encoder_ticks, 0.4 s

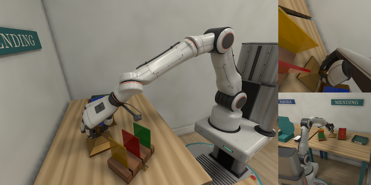R joints 9 23 90 -46 32 2, 759 -188 78, 1 -47 -88, 100 0 1, 14, tips 21 50 176, 34 85 178, 8 87 178, -14 61 79, -32 59 72. Torso joints 347. Camera 804 326 473, -42 -81 -40, -88 48 -5
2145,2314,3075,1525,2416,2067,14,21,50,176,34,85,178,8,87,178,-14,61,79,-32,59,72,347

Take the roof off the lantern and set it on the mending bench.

2145,2314,3076,1525,2416,2068,29,21,42,176,34,93,178,8,95,178,-14,60,81,-31,57,75,347
